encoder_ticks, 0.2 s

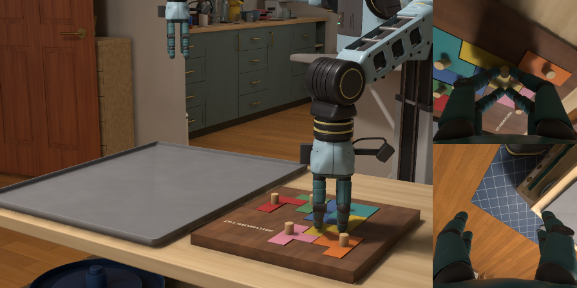R joints 98 40 -90 85 -85 97 135, 517 -212 1029, 1 -1 -100, 0 100 -1, 112, tips 19 -66 131, 19 66 131, -19 66 131, -19 -66 131. L joints 74 89 -100 65 -77 68 49, 327 638 837, 0 -3 -100, 25 97 -3, 13, tips 18 14 131, 19 -15 131, -19 -7 128, -19 8 128. Torso joints 686. Base. Camera 609 1587 1188, -11 -97 -23, -99 11 -1
3167,2501,1024,3014,1081,3151,3588,112,19,-66,131,19,66,131,-19,66,131,-19,-66,131,2885,3058,908,2788,1177,2818,2602,13,18,14,131,19,-15,131,-19,-7,128,-19,8,128,686,0,0,2048

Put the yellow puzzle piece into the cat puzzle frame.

3167,2501,1024,3015,1081,3151,3588,112,19,-66,131,19,66,131,-19,66,131,-19,-66,131,2889,3063,911,2793,1173,2823,2604,15,18,17,130,19,-17,131,-19,-11,129,-19,12,129,686,0,0,2048
